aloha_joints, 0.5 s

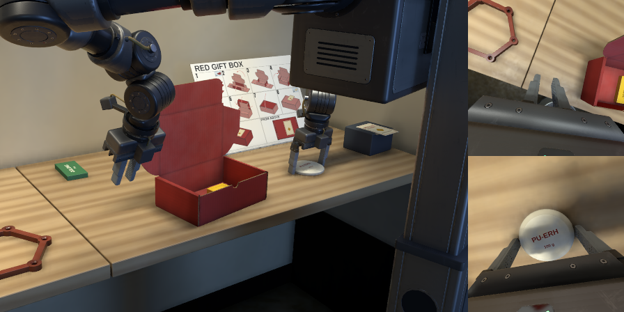R joints 66 54 -117 98 -39 -27 -38, 420 -406 15, 15 -4 -99, -24 -97 0, 110. L joints 82 41 -117 123 -55 -47 -23, 468 248 156, 44 -4 -90, -10 -100 0, 23. Torso joints 847. Base. Camera -368 955 590, 58 -74 -33, -78 -62 4
[1.425, 0.709, -2.034, 2.148, -0.962, -0.821, -0.393, 0.21, 1.151, 0.936, -2.044, 1.711, -0.677, -0.474, -0.672, 1.00, 0.847, 0.000, 0.000, 0.000]

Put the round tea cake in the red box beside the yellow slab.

[1.426, 0.709, -2.034, 2.148, -0.962, -0.820, -0.393, 0.21, 1.151, 0.935, -2.043, 1.710, -0.678, -0.473, -0.671, 0.87, 0.847, 0.000, 0.000, 0.000]
